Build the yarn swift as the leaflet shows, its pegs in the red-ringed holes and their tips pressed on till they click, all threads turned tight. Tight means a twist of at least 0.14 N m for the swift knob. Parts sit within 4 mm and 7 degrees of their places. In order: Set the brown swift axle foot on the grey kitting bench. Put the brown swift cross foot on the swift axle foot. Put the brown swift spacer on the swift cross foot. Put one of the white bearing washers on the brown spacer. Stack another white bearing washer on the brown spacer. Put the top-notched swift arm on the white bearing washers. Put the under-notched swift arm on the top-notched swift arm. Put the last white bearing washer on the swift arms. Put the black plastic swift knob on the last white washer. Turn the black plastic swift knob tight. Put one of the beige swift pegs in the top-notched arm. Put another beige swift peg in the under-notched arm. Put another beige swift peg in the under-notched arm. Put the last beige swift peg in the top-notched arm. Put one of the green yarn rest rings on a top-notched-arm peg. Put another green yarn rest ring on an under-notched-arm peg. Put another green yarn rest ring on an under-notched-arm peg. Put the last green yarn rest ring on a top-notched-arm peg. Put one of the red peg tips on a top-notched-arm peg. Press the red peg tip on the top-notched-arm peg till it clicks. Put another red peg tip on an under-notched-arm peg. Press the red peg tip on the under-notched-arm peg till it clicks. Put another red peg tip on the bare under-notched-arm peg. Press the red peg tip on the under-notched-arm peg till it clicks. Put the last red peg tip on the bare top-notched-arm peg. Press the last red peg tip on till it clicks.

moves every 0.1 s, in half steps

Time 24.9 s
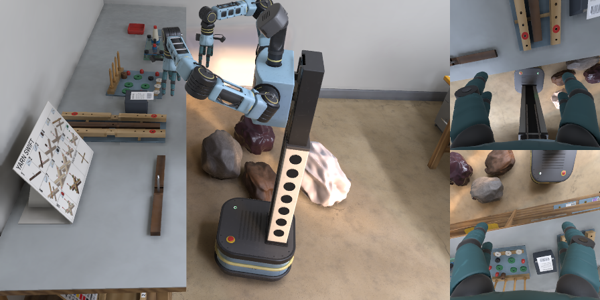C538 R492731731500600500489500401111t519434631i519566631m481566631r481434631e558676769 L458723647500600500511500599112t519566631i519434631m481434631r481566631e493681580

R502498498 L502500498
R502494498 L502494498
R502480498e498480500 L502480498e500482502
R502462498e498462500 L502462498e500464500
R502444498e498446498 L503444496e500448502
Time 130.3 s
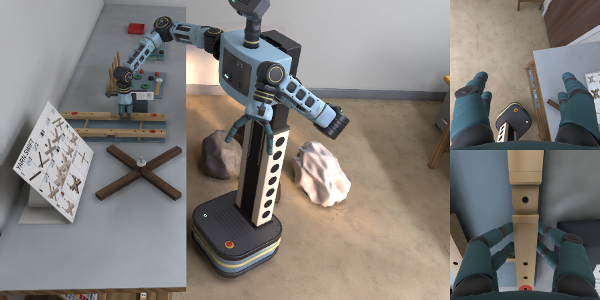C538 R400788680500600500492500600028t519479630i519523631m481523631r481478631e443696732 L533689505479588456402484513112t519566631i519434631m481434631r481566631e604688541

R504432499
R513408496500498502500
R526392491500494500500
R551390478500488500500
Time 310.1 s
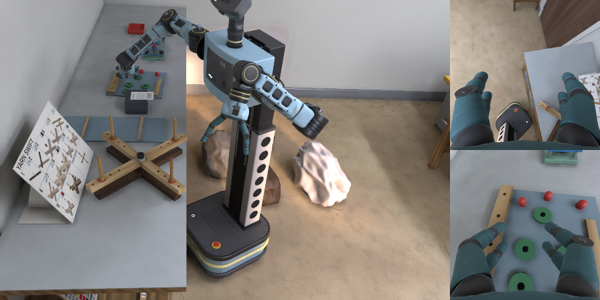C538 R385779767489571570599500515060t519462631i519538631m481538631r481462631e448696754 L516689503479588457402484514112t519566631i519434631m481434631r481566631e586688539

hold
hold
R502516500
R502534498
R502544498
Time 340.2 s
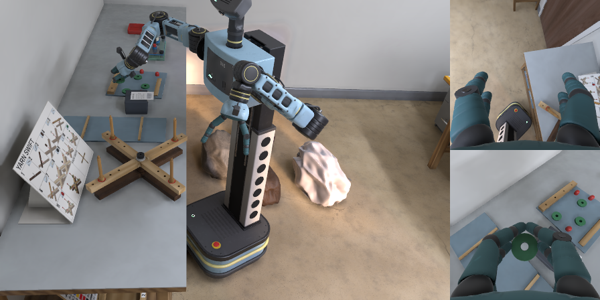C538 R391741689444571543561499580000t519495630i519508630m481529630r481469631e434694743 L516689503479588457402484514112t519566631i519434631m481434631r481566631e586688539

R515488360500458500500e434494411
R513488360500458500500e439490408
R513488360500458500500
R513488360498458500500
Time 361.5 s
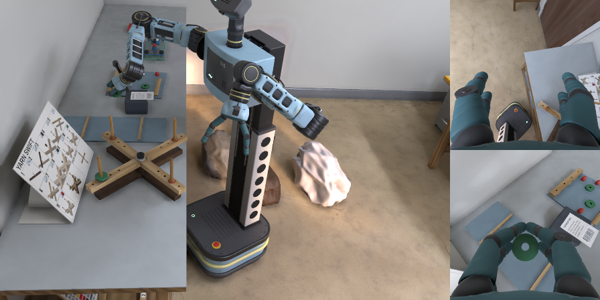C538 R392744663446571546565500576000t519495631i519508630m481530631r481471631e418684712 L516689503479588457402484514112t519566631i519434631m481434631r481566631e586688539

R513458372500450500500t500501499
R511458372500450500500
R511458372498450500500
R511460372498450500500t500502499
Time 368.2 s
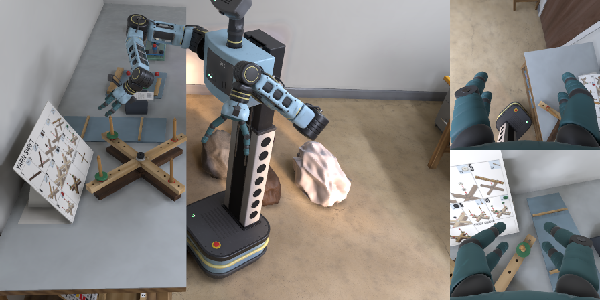C538 R396736621430571510515501599058t519462631i519537631m481537631r481463631e418679687 L516689503479588457402484514112t519566631i519434631m481434631r481566631e586688539

R509478608502540500500e498486553
R512510627502546500500e497500558
R514530637502550500500e500496559
R513538639502550500500e502502564
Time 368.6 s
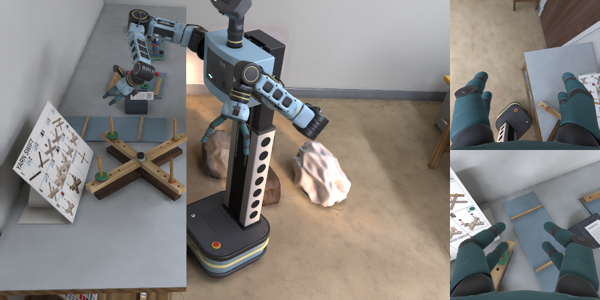C538 R398737641435571527538500592058t519462631i519537631m481537631r481463631e417677697 L516689503479588457402484514112t519566631i519434631m481434631r481566631e586688539

R513540639500552500500e502512570
R513540639500552500500e505520576
R513540641500552498500
R513540641502552498500
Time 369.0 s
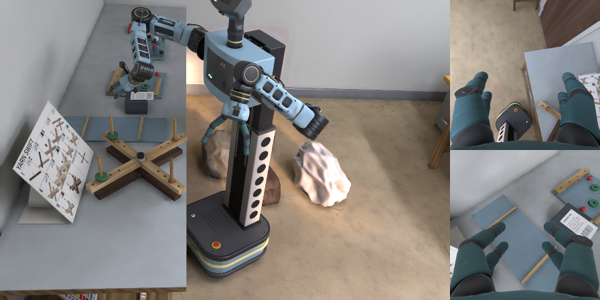C538 R400744664445571544563501578058t519462631i519537631m481537631r481463631e419680710 L516689503479588457402484514112t519566631i519434631m481434631r481566631e586688539

R515540642502552498500
R515542640502550500500
R515542640502550500500
R513542641502550500500
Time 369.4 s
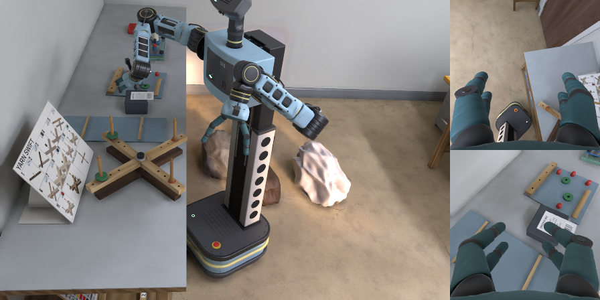C538 R402750687460571558582500557058t519462631i519537631m481537631r481463631e423685726 L516689503479588457402484514112t519566631i519434631m481434631r481566631e586688539

R513540641502552500500
R515540642502552500500
R515540642500552500500
R515542642500550500500
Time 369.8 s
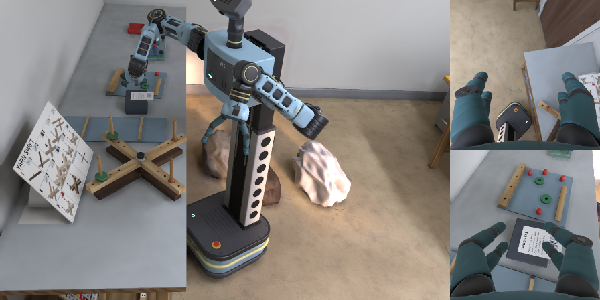C538 R405757710478571567595500531058t519462631i519537631m481537631r481463631e433692741 L516689503479588457402484514112t519566631i519434631m481434631r481566631e586688539

R515540642502550500500
R515540642502550500500e573520561
R514540644502550500500e566510550
R512540643502550500500e561502541
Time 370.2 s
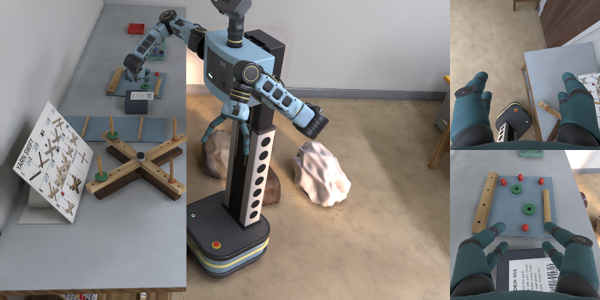C538 R407764733498571570600500503058t519462631i519537631m481537631r481463631e446696753 L516689503479588457402484514112t519566631i519434631m481434631r481566631e586688539

R512538645502550500500e555498533
R512538643502550500500e542494525
R513542639502548500500
R513548629502544500500
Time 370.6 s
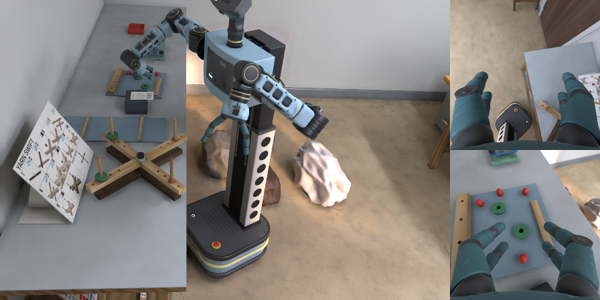C538 R409769753516571569598499478058t519462631i519537631m481537631r481463631e454695757 L516689503479588457402484514112t519566631i519434631m481434631r481566631e586688539

R511552598502532502500
R508554563502520502500
R506540532
R502522513
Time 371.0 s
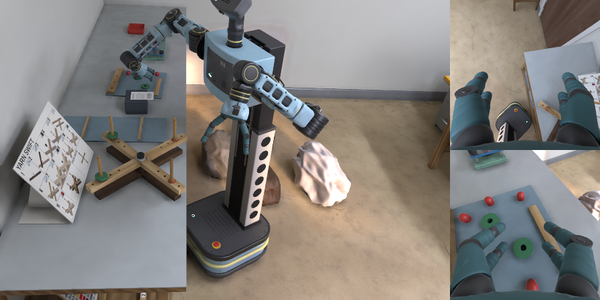C538 R410778765526571566593500464058t519462631i519537631m481537631r481463631e453695757 L515689503479588457402484514112t519566631i519434631m481434631r481566631e586688539

hold
hold
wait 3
R504500501
R504500499
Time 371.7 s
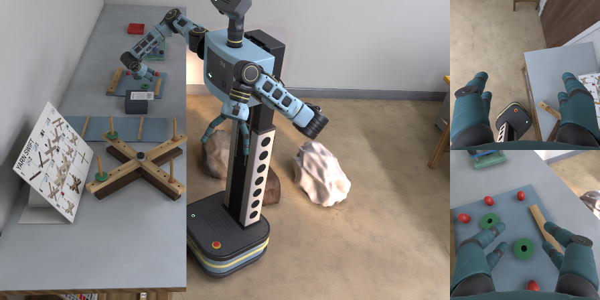C538 R410779766526571566593500464058t519462631i519537631m481537631r481463631e452695756 L516689503479588457402484514112t519566631i519434631m481434631r481566631e586688539

hold
hold
hold
R498516502
R493532505
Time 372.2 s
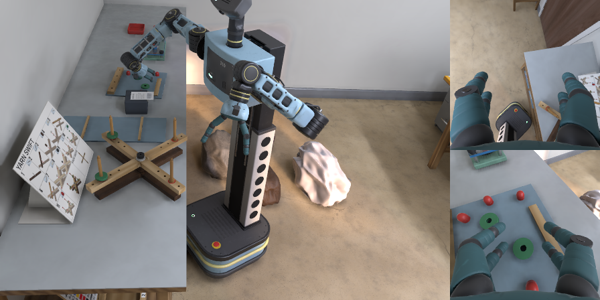C538 R411779766526571566593500464058t519462631i519537631m481537631r481463631e452695756 L516689503479588457402484514112t519566631i519434631m481434631r481566631e586688539

R493544503
R497544504
R502536502
R502526500t500505500i500495500m500495500r500505500
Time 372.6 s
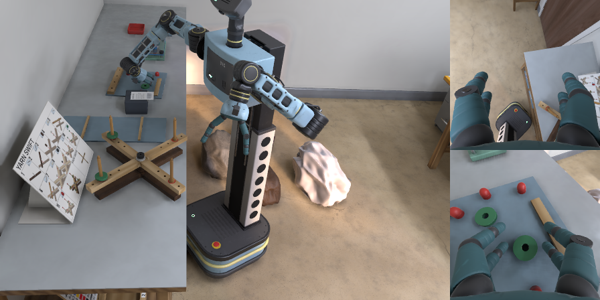C538 R410787766526570566593500464058t519462631i519537631m481537631r481463631e447696753 L515689503479588457402484514112t519566631i519434631m481434631r481566631e586688539

R502516500
R502510500t500505500i500495500m500495500r500505500
R502506500t500505500i500495500m500495500r500505500
Rt500505500i500495500m500495500r500505500
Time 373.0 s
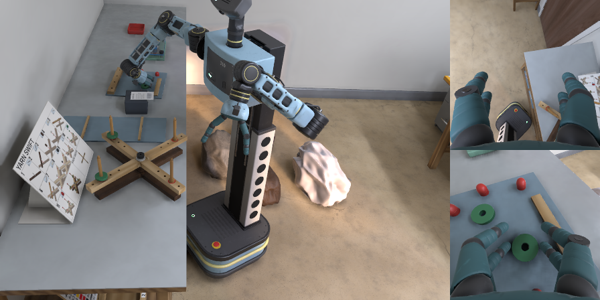C538 R410789766526571566593500464048t519468631i519532631m481532631r481468631e445696752 L516689503479588457402484514112t519566631i519434631m481434631r481566631e586688539

Rt500505500i500495500m500495500r500505500
Rt500505500i500495500m500500501r500501500
Rt500505500i500495500m500501500r500499500
Rt500505500i500494500
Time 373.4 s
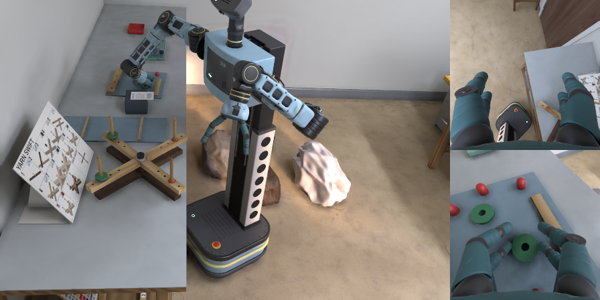C538 R410789766526571566593500464036t519474631i519527631m481531631r481469631e445696752 L516689503479588457402484514112t519566631i519434631m481434631r481566631e586688539

Rt500505500i500494500
Rt500505500i500494500
Rt500505500i500494500
Rt500505500i500494500
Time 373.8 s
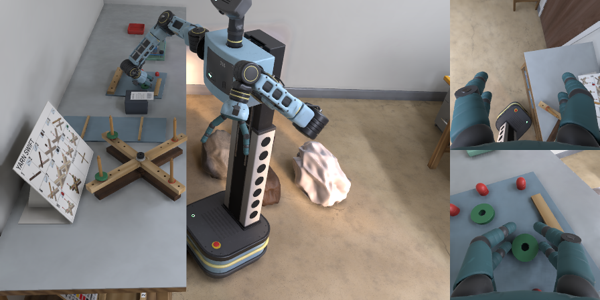C538 R410789766526571566593500464024t519480631i519520631m481532631r481468631e445696752 L516689503479588457402484514112t519566631i519434631m481434631r481566631e586688539

Rt500505500i500494500
Rt500505500i500494500
Rt500505500i500494500
Rt500505500i500494500
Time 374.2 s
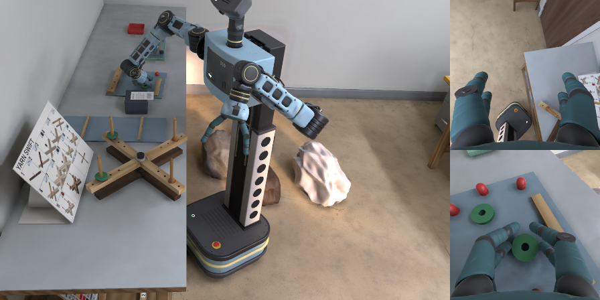C538 R410789766526571566593500464011t519486631i519513631m481532631r481468631e445696752 L516689503479588457402484514112t519566631i519434631m481434631r481566631e586688539

Rt500505500i500494500
Rt500505500i500494500
R502498500t500505500i500494500
Rt500505500
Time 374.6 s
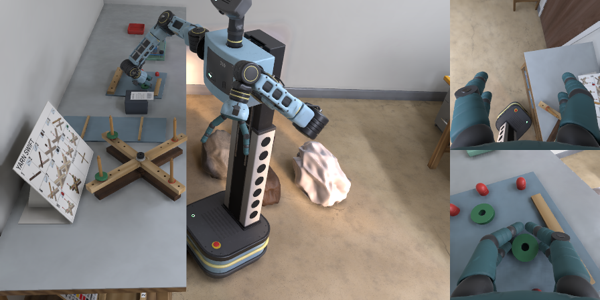C538 R410789766526571566593500464000t519492631i519507631m481532631r481468631e445696752 L516689503479588457402484514112t519566631i519434631m481434631r481566631e586688539

Rt500503499i500496498m500495500r500505500
Rt500505498i500492496m500490499r500510499
Rt500503499i500498499m500495500r500505500
Rt500504499i500494498m500496499r500504499
Rt500504498m500496499r500505499
Rt500504498i500493497r500505499
hold
R502498500
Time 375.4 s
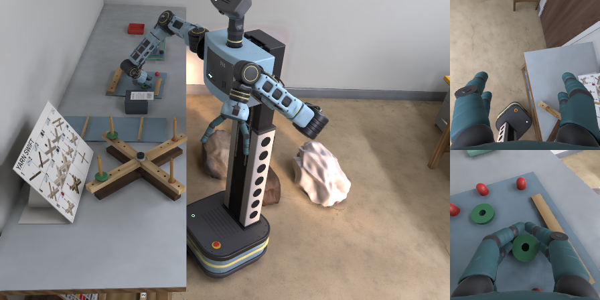C538 R410789766526571566593500464000t519494631i519506631m481530631r481470631e445696752 L516689503479588457402484514112t519566631i519434631m481434631r481566631e586688539

R502492500i500494497
R502486500
R502476500t500503498
R502472502
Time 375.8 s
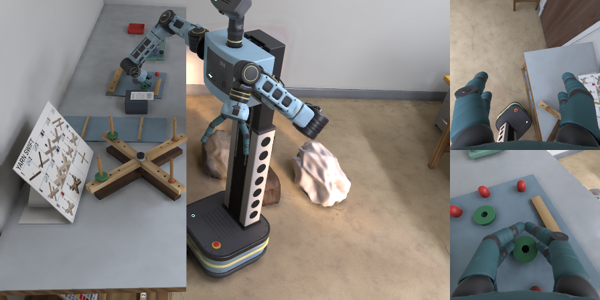C538 R410787766525571566593500464000t519493631i519506631m481527630r481474631e447696753 L516689503479588457402484514112t519566631i519434631m481434631r481566631e586688539

R502478502m500498500
hold
Rt500503499i500495498
hold
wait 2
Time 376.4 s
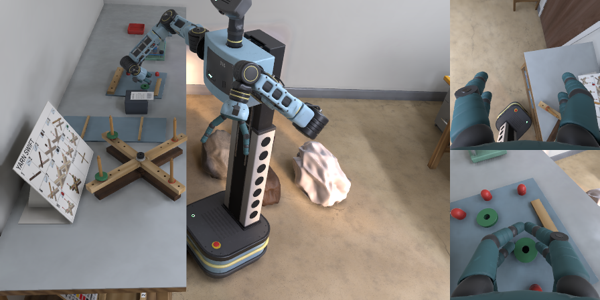C538 R410784766525571566593500464000t519493631i519506631m481525630r481474630e448696754 L515689503479588457402484514112t519566631i519434631m481434631r481566631e586688539

Rt500487500i500514500m500494500r500506500
Rt500473500i500528500m500506501r500494501
Rt500469500i500533500m500513501r500487501
hold
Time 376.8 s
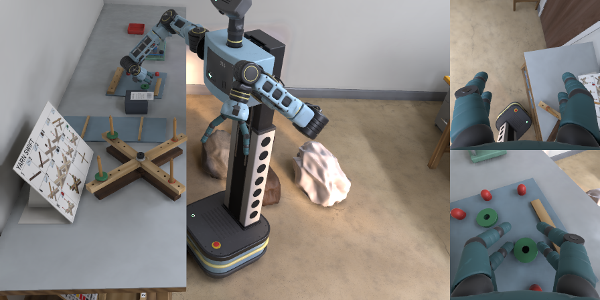C538 R410784766526571566593500464047t519467631i519531632m481531631r481469631e448696754 L516689503479588457402484514112t519566631i519434631m481434631r481566631e586688539

Rt500490500i500513500
Ri500505500
Ri500501500
Rt500501500
hold
Ri500499500
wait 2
R502486500
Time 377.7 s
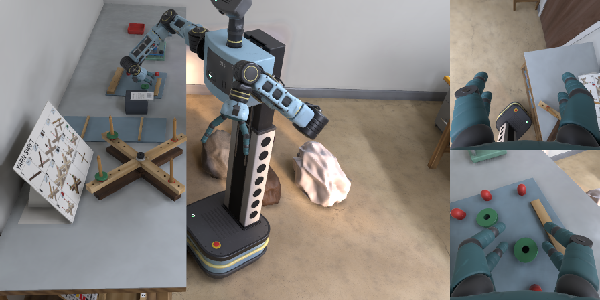C538 R410784766526571566593500464059t519462631i519538631m481537631r481463631e448696754 L516689503479588457402484514112t519566631i519434631m481434631r481566631e586688539

R502472500
R502466500
R502468500
R502478500
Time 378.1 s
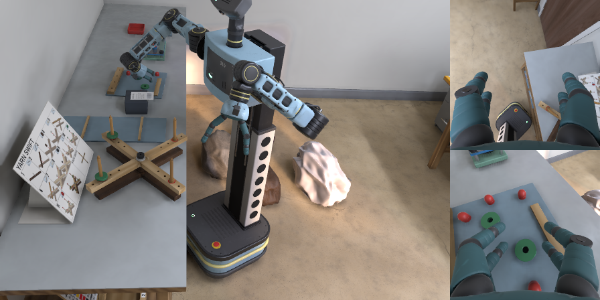C538 R410779766525571566593500464059t519462631i519538631m481537631r481463631e451695756 L516689503479588457402484514112t519566631i519434631m481434631r481566631e586688539

hold
hold
hold
hold
R501516496
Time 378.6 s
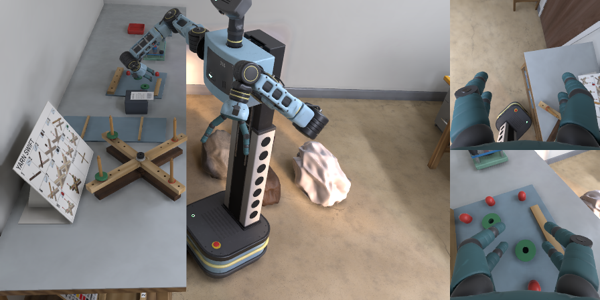C538 R410779766525571566593500464059t519462631i519538631m481537631r481463631e452695756 L516689503479588457402484514112t519566631i519434631m481434631r481566631e586688539

R501534494500502500500
R501546494
R501546496
R500536500
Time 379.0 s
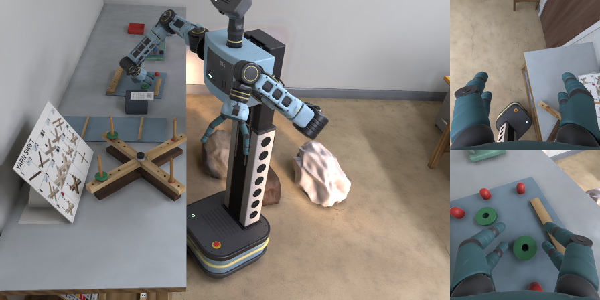C538 R410786765526570566593500463059t519462631i519538631m481537631r481463631e447696753 L515689503479588457402484514112t519566631i519434631m481434631r481566631e586688539

R502526500t500505500i500495500m500495500r500505500
R502516500
R504510501t500505500
R502506500t500505500i500495500m500495500r500505500
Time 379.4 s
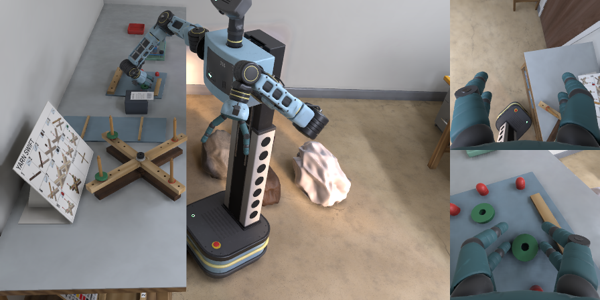C538 R410789765526571566593500463050t519467631i519533632m481533631r481467632e445696752 L516689503479588457402484514112t519566631i519434631m481434631r481566631e586688539

Rt500505500i500495500m500495500r500505500
Rt500505500i500495500m500495500r500505500
Rt500505500i500494500m500498500r500502500
Rt500505500i500494500m500500499r500501500
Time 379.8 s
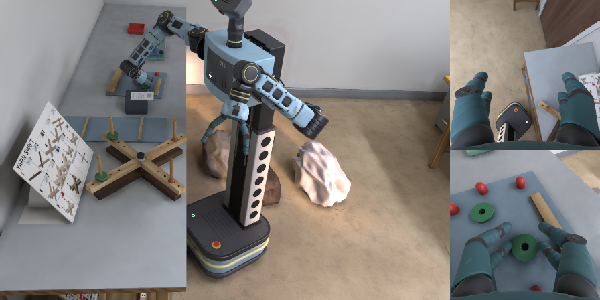C538 R410789765526571566593500463040t519472631i519529632m481530632r481469632e445696751 L516689503479588457402484514112t519566631i519434631m481434631r481566631e586688539

Rt500505500i500494500
Rt500506500i500494500
Rt500505500i500494500
Rt500505499i500494499m500500501
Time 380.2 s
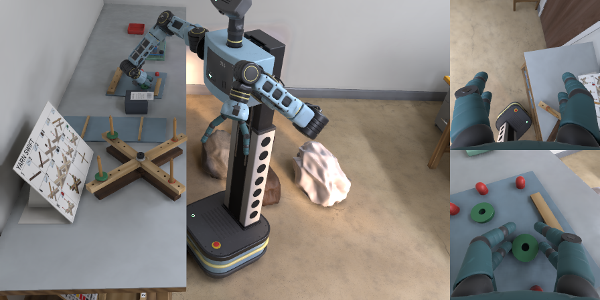C538 R410789765526571566593500463025t519479631i519521632m481531631r481469632e445696751 L516689503479588457402484514112t519566631i519434631m481434631r481566631e586688539

Rt500506499i500494499m500500501
Rt500505500i500494499
Ri500495500
Rt500504500i500496500m500500499
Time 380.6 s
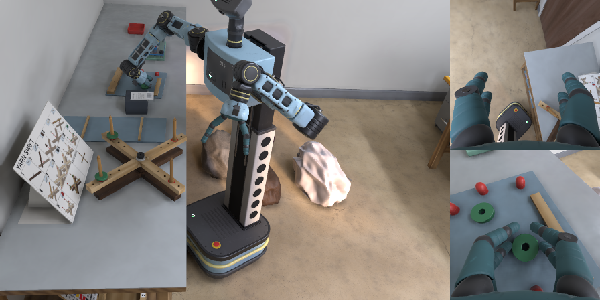C538 R410789765526571566593500463014t519485631i519515631m481532632r481469632e445696751 L516689503479588457402484514112t519566631i519434631m481434631r481566631e586688539

Rt500505500i500496500
Rt500505500i500496500
Rt500504500i500496500
Rt500505500i500496500r500500499
